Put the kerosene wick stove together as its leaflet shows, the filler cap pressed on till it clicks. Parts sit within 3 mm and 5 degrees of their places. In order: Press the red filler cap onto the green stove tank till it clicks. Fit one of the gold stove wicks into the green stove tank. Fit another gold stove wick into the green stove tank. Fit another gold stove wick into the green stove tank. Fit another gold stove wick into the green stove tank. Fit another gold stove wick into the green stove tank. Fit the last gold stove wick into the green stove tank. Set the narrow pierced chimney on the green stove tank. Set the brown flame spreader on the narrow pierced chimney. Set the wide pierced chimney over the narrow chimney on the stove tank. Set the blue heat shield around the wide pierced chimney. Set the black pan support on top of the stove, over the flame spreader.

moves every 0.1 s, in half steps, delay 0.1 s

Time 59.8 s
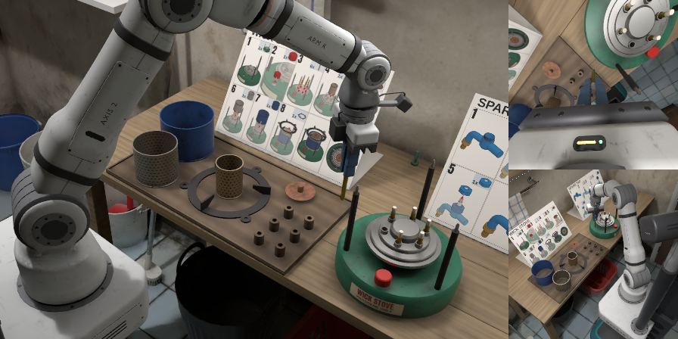C537 R554668479499600501524501403008e476569449

R567480424
R559496431
R541516453
R520530478
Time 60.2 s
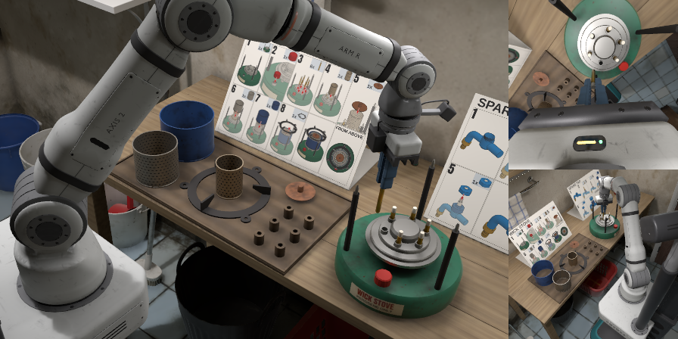C537 R569664463499600501524501403008e484573443

R505524495
hold
hold
hold
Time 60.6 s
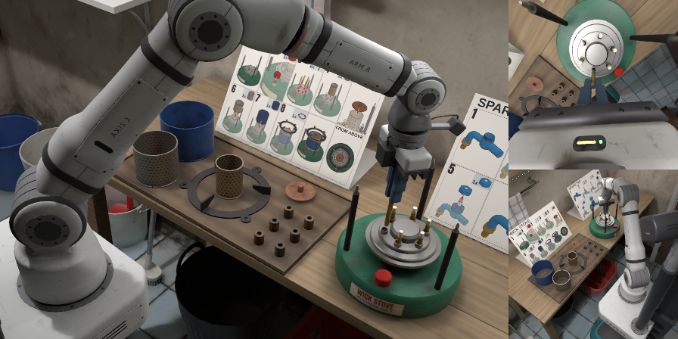C537 R571669461499600501525501403008e487575443

R498506499
R498514499
R498518499
R500522500
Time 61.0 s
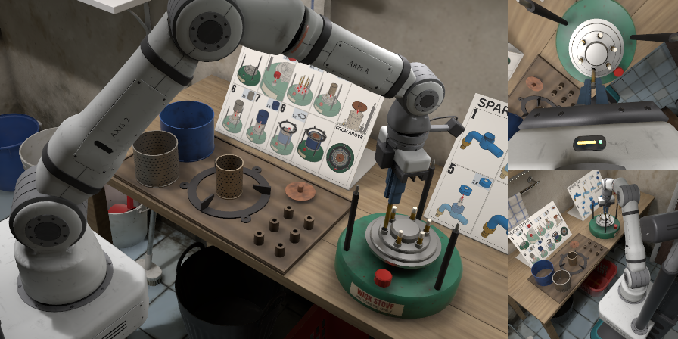C537 R571670461499600501525501403008e487575443

R500532500
R500546500
R500554500
R500552500
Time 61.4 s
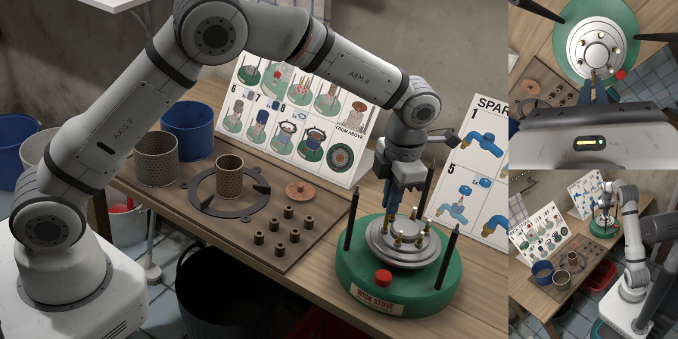C537 R571677461499600501524501403008e489577443

R500538500
R500522500
R500510500
hold
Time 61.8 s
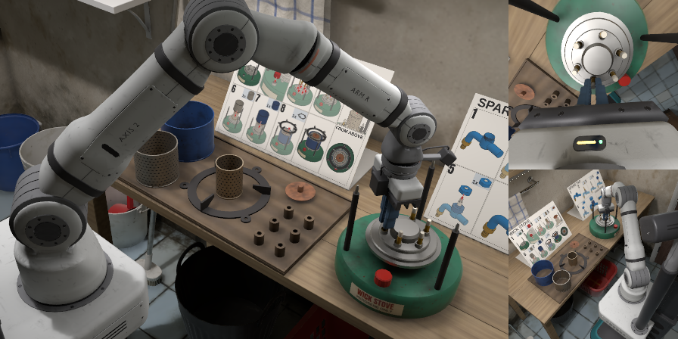C537 R571685461499600501524501403008e492580444

hold
R500500500498500499512
hold
hold
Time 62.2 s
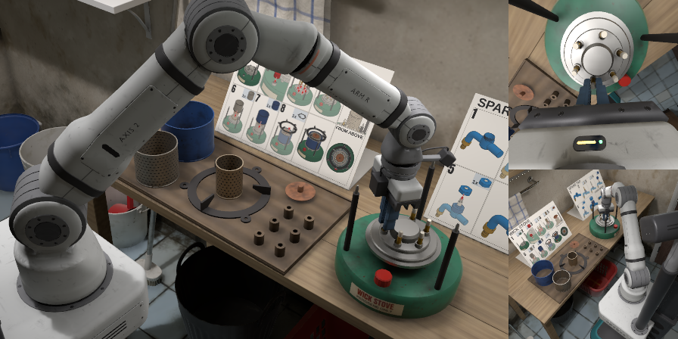C537 R571685461499600500525500403015e492580444

hold
hold
hold
hold
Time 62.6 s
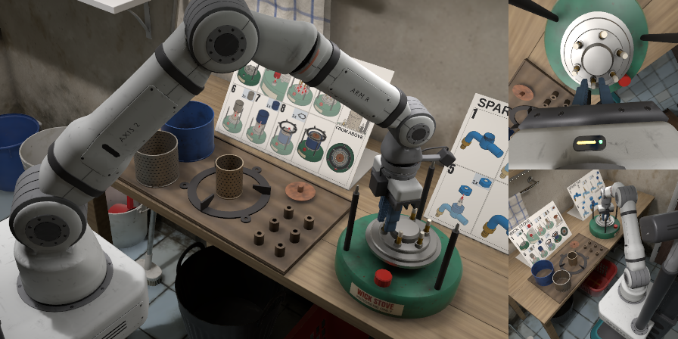C537 R571686461499600500525500403020e492580444

R500478500
R497456503
R483444525
R468450552500500500503
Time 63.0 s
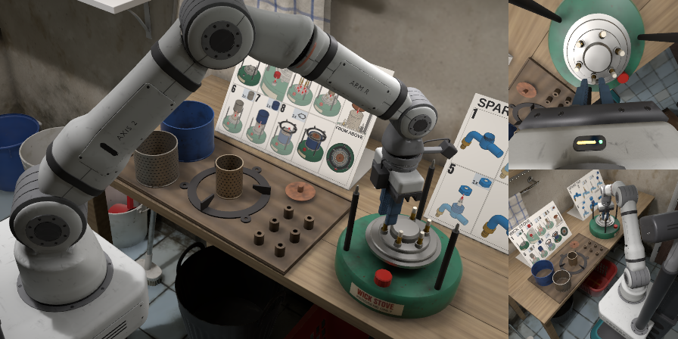C537 R570680461499600500524500403020e490579444

R455472579
R447494594500500500510
R443506599
R440510598502500501511
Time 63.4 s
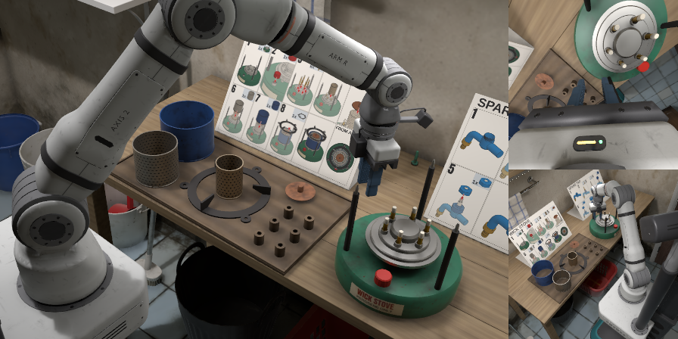C537 R561675478500600499524499403032e483574449

R437510593
R431508590500500500511
R421508583
R415510575502500501511
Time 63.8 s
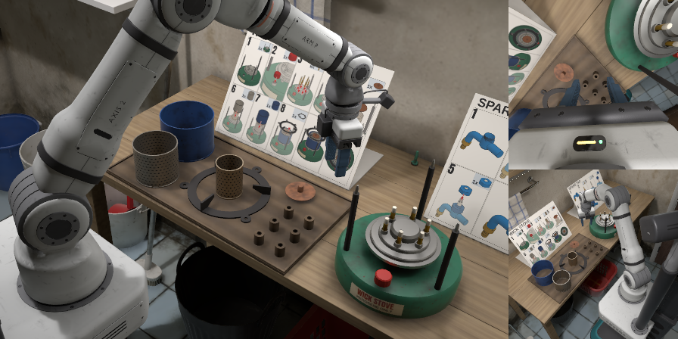C537 R547677498500600499524499403052e477572458

R407510565502500501500
R401510555500500500512
R395508547
R393508538502500501511
